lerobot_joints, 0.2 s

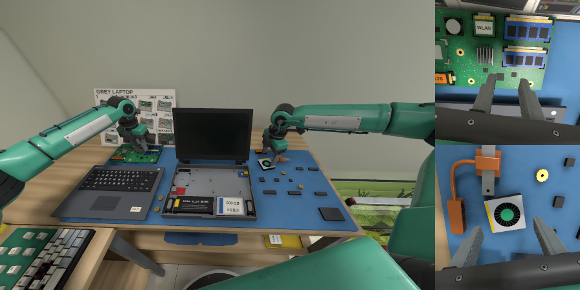R joints 112 62 -121 112 -85 75 -44, 529 -348 869, 0 1 -100, -100 0 0, 70. L joints 83 32 -80 74 83 -94 19, 711 217 877, -1 -1 -100, -37 -93 2, 32. Torso joints 543. Base. Camera 137 -20 1342, 73 -17 -66, -23 -97 0
{"right_j1.pos": 112.1, "right_j2.pos": 61.9, "right_j3.pos": -121.3, "right_j4.pos": 111.9, "right_j5.pos": -84.7, "right_j6.pos": 75.0, "right_j7.pos": -43.7, "right_grip.pos": 64, "left_j1.pos": 82.8, "left_j2.pos": 32.2, "left_j3.pos": -79.9, "left_j4.pos": 73.8, "left_j5.pos": 83.3, "left_j6.pos": -94.0, "left_j7.pos": 19.2, "left_grip.pos": 29, "t1.pos": 543.2, "forward.pos": 0.0, "left.pos": 0.0, "turn_left.pos": 0.0}

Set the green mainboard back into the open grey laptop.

{"right_j1.pos": 112.2, "right_j2.pos": 62.0, "right_j3.pos": -121.2, "right_j4.pos": 111.9, "right_j5.pos": -84.5, "right_j6.pos": 75.2, "right_j7.pos": -43.8, "right_grip.pos": 64, "left_j1.pos": 84.0, "left_j2.pos": 31.2, "left_j3.pos": -80.9, "left_j4.pos": 67.2, "left_j5.pos": 83.1, "left_j6.pos": -93.1, "left_j7.pos": 19.5, "left_grip.pos": 29, "t1.pos": 541.9, "forward.pos": 0.0, "left.pos": 0.0, "turn_left.pos": 0.0}
